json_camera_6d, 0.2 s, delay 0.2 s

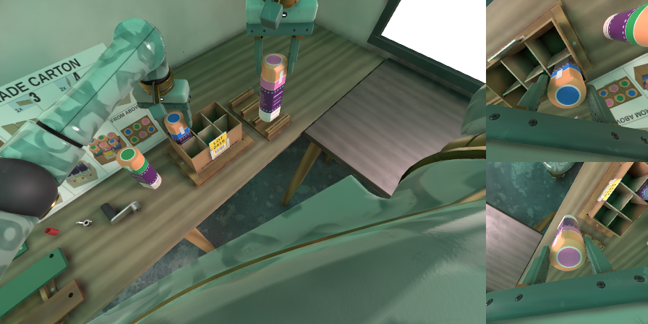R 65 -199 433, 4 51 86, -100 -1 5, 53. L -177 -105 548, -1 47 88, -100 -2 0, 61. Base. Camera 585, 0 -48 -88
{"right": {"position": [0.065, -0.199, 0.433], "rotation": [-0.035, 0.863, -0.504, -0.999, -0.009, 0.054], "gripper": 0.053}, "left": {"position": [-0.177, -0.105, 0.548], "rotation": [-0.022, 0.883, -0.469, -1.000, -0.022, 0.004], "gripper": 0.061}, "base": [0.000, 0.000, 0.000]}

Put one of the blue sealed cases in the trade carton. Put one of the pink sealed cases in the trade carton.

{"right": {"position": [0.058, -0.201, 0.435], "rotation": [-0.035, 0.863, -0.504, -0.999, -0.009, 0.054], "gripper": 0.049}, "left": {"position": [-0.178, -0.119, 0.523], "rotation": [-0.022, 0.883, -0.469, -1.000, -0.022, 0.004], "gripper": 0.061}, "base": [0.000, 0.000, 0.000]}
